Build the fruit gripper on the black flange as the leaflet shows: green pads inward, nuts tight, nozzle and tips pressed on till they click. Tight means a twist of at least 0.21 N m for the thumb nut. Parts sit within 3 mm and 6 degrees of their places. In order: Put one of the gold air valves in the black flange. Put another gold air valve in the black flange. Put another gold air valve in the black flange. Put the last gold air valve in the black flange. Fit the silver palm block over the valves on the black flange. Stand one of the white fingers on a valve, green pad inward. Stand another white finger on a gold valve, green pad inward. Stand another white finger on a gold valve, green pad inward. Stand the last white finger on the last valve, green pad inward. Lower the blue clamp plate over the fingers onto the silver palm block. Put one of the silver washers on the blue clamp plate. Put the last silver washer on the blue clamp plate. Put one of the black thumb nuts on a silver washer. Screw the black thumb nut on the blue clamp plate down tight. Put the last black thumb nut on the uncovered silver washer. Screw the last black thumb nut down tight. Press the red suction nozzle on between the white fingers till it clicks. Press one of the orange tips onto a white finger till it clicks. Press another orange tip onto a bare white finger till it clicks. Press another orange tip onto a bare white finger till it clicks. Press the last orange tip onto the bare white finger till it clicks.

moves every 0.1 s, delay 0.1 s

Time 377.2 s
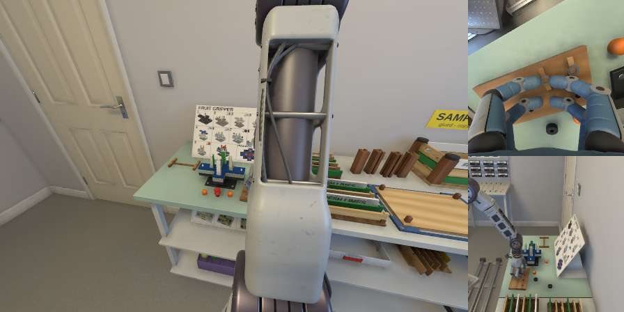C531 R528624378500600501417500555011t518486631i518513631m482512631r482488631e523484323 E448531

Rt500501498i500496498m500497498r500503498
Rt500502498i500495497m500496497r500504497
R500496500t500504499i500495498m500495498r500505498
R500489500
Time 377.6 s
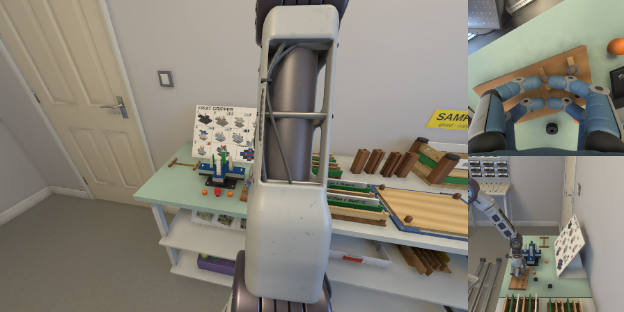C531 R528624378500600500417500555009t518486630i518511630m482508629r482492629e523484322 E448531

R498478504500501500500i500495498
R494470511500502500500t500504498i500494498m500498499r500503499
R487467522500505500500m500497499
R479471535500508500500
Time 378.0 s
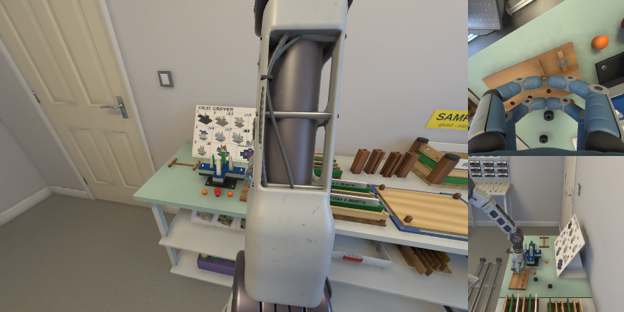C531 R526614381500600501418499557008t518487631i518511630m482507629r482494628e522482317 E448531

R475476543500510500500
R475479544500510501500
R479487537500508501500
R484499527500506500500
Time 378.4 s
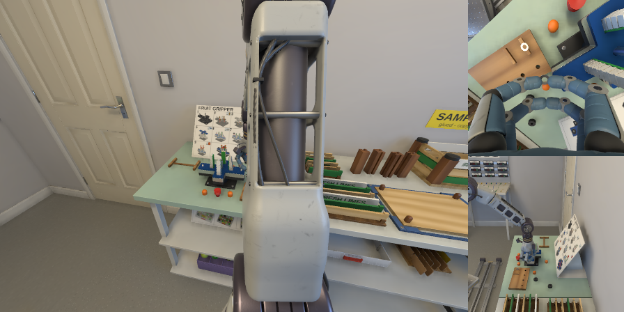C531 R516604399500600501427499569008t518487631i518511631m482506629r482494629e517484323 E448531

R490509516500504500500m500498499
R496511507i500496498m500499500r500501500
R499508502t500503499
hold
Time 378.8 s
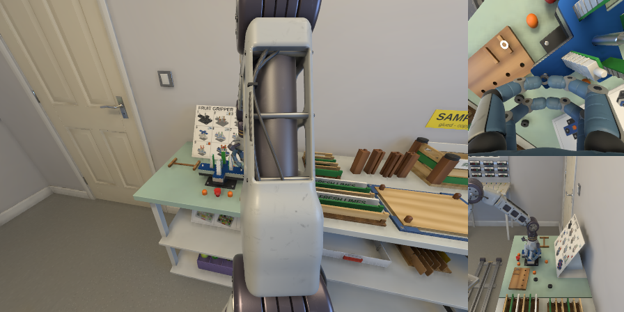C531 R513607403500600500430499571008t518487631i518511631m482507629r482493629e516487328 E448531

hold
Rt500502499i500497499m500499500r500501500
Rm500501500r500499500
Ri500498499
